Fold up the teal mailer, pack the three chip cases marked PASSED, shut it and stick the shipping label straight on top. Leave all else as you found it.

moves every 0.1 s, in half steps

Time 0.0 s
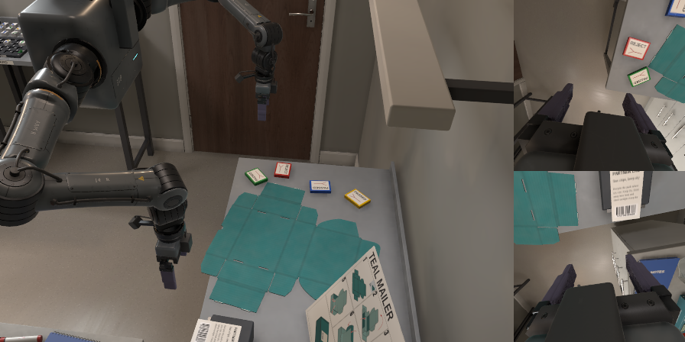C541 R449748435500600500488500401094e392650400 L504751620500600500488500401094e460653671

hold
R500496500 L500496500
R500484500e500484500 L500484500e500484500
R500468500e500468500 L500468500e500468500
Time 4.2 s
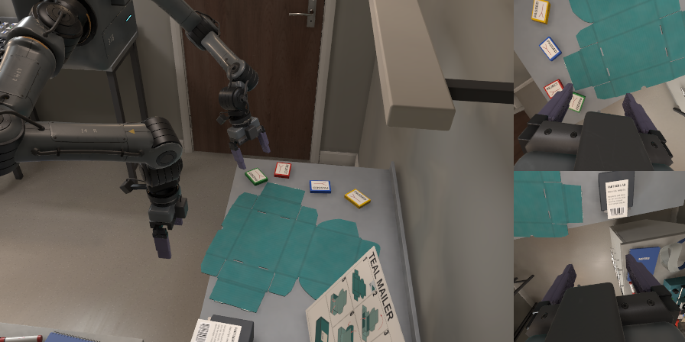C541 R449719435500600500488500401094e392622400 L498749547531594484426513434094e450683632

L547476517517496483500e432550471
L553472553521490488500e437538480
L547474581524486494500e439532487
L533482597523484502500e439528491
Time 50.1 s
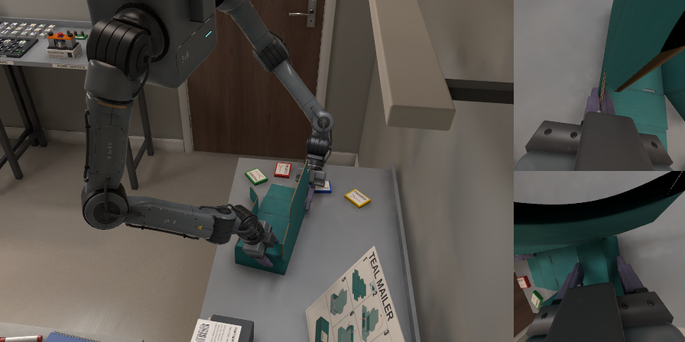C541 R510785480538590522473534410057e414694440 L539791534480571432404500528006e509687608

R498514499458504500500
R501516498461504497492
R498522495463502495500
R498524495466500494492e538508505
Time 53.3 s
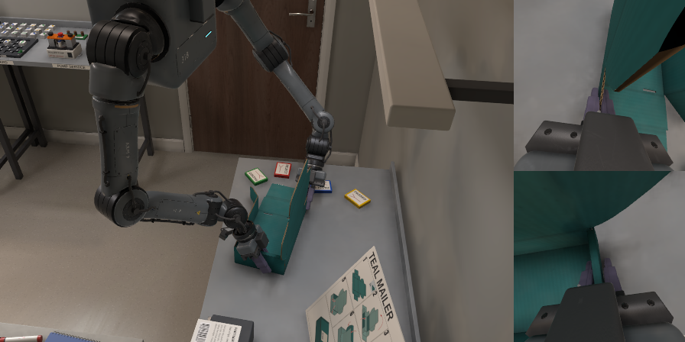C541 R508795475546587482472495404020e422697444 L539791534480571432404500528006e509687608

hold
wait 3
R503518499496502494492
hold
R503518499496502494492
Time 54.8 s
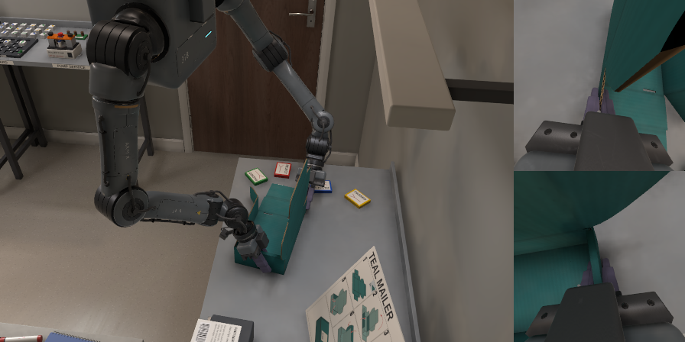C541 R508795475546587483471496404014e422697444 L539791535480571432404500528006e509687609

R503516499
R503518499
hold
R503518499491498495510
R503518499491498495506
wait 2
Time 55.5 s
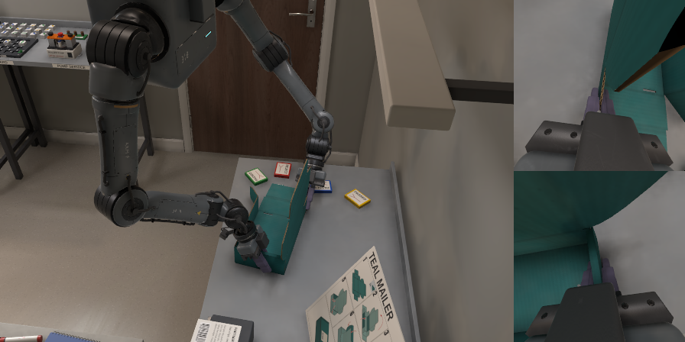C541 R508795475545587483471497404014e422697444 L539791535480571432404500528006e509687608

hold
hold
hold
hold
L501500498500500500510
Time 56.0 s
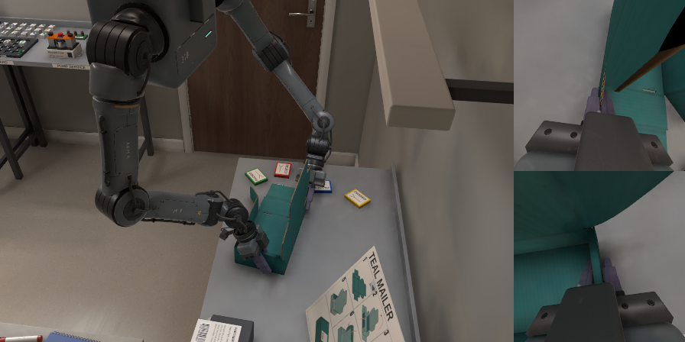C541 R508795475546587482472495404020e423697444 L539791535480571432404500528006e509687608

hold
hold
hold
hold
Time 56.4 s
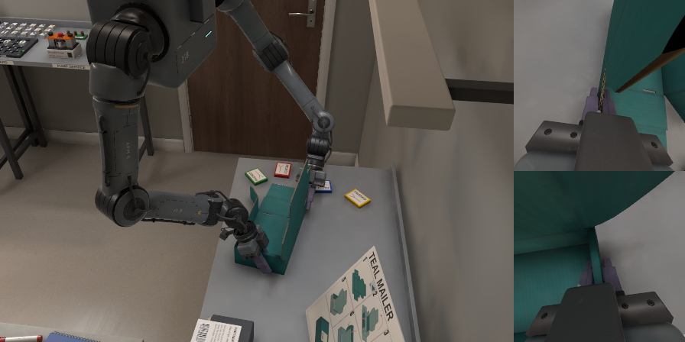C541 R508795475546587482472495404020e423697444 L539791534480571432404500528016e509687608

hold
R500514500498502493480 L498498506500500500540
R502506501505504491500 L495494507500500500540
R500502500507504492500 L486488510501504498540
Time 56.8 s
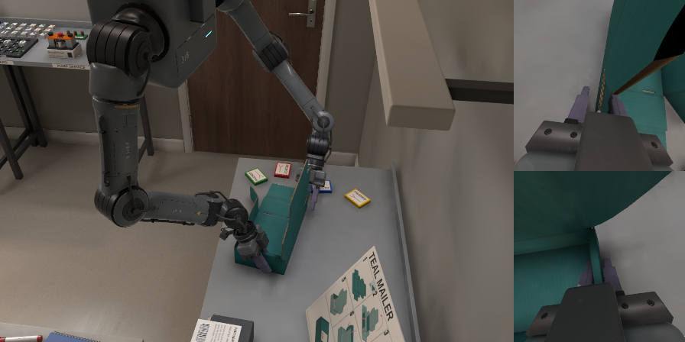C541 R508795475547587484471498404019e422697443 L539791534480571432404500528045e509687609

R501504498505504493500 L476484513503512499530
L467486516504508499500
L464490517505492498500
L459496513507474498500
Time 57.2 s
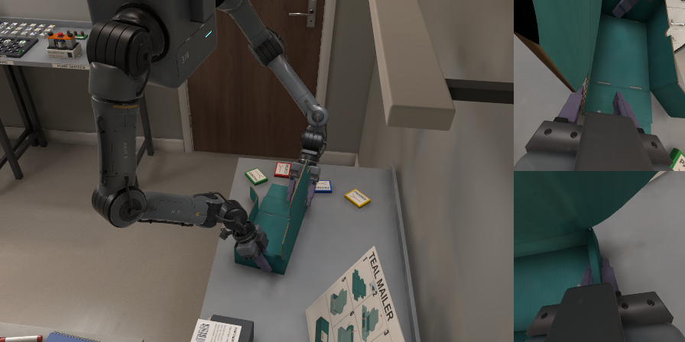C541 R508795475548587485470500405013e421697443 L532788537480573435405501530059e504686618

L462498499507460498500
L465498485506452500500
L462498476506448500500
L463498466506444500500
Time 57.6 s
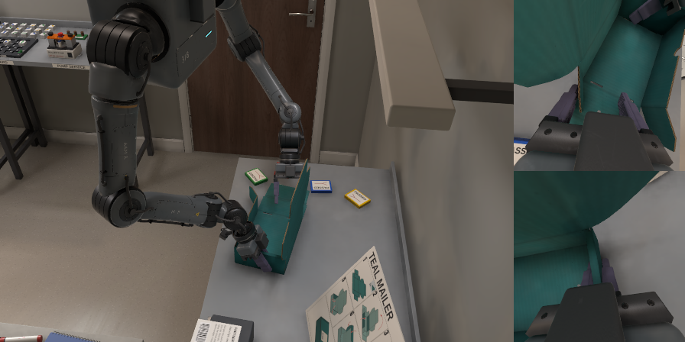C541 R508795475548587486471500404013e421697443 L525787536503577436400500496075e485687626

L465500456508442501500
L474500448508442503500
L484498443508442503500
L493498442508442503500
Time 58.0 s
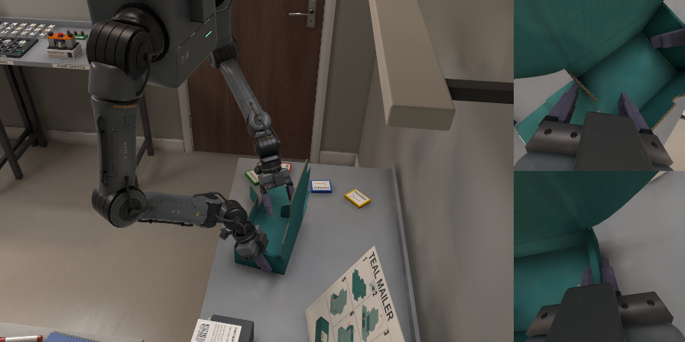C541 R508795475548587485470500405013e421697443 L520786526528581448412500453075e466692619

L503498439507444505500
L515500446504448506500
L524498451505452504500
L529498460505458504500
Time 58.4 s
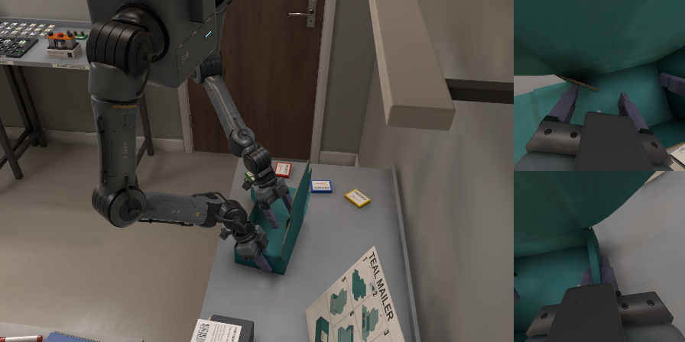C541 R508795475548587485469500405013e421697443 L522786515542584466437500422075e456697600

L530498464503462503500
L525500477503472503500
hold
L499490504502496501500
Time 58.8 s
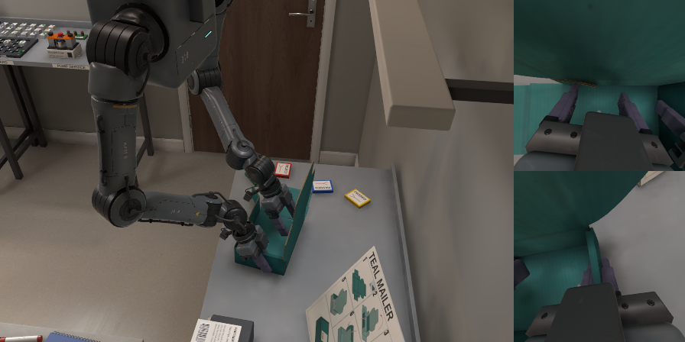C541 R508795475548587484469500405013e421697443 L526786510545586477454500411075e456699588

L486474516505496504500
L465462532507496509460
L447452553512492515460
L430458570515490518460
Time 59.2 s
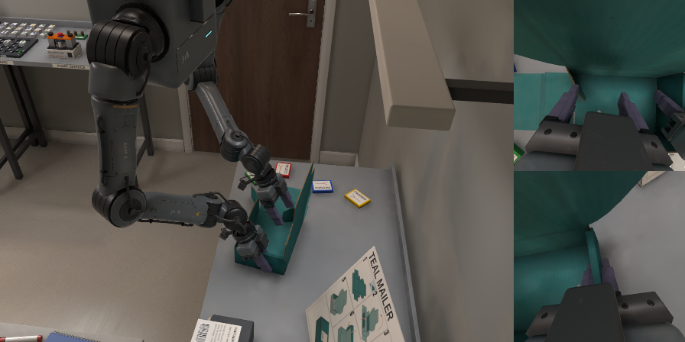C541 R508795475548587485470500405013e421697443 L520778517541590483458502409075e451697594

L421474578514488520500e468484548
L413490583516488521460
L407498581516488521460
L407506575515488518468
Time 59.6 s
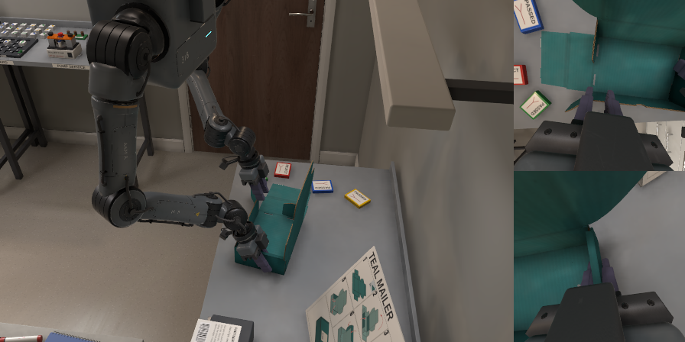C541 R508795475548587485470500405013e421697443 L501774534527596496465506406018e443693604

L411518570515490518500
L432540554512492515500
L466570537507494509500
L491580520
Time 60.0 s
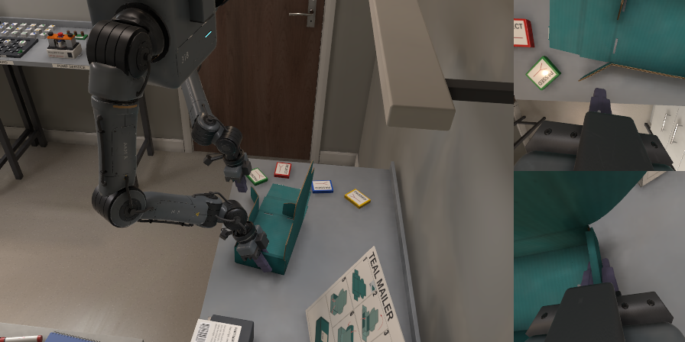C541 R508795475548587485470500405013e421697443 L487783546517598506471511405000e437690606

L503566510
L516544510
L533522516496500499500
L548508520489500496500
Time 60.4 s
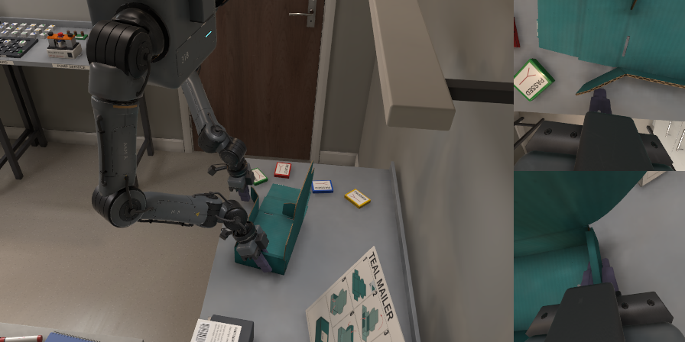C541 R508795475548587485470500405013e421697443 L491793548517598505471510405000e437691604

L559502519478502490500
L562500510473504492500
L558496498474504508500
L555494482478502520500
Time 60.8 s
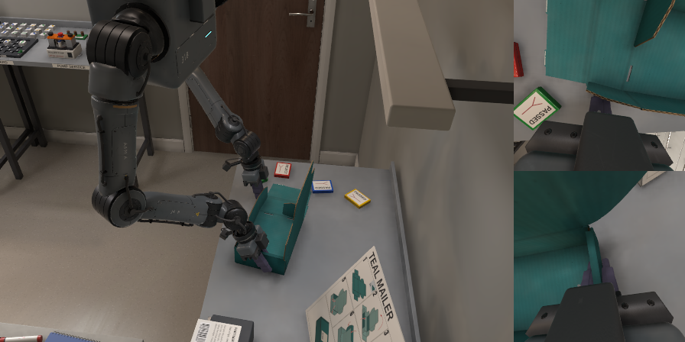C541 R508795475548587485469500405013e421697443 L503794550518598488469494405000e437690607

L550490467482502526500
L537486450492504527500
L522486438506504525500
L509488435517502519500
